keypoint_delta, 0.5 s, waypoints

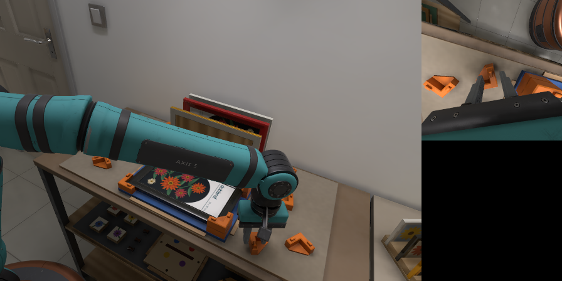R 161 594 418, 0 100 0, -100 0 -5, 35. Camera 645, 4 57 82, 100 -8 0

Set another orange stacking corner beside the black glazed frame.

R500518499
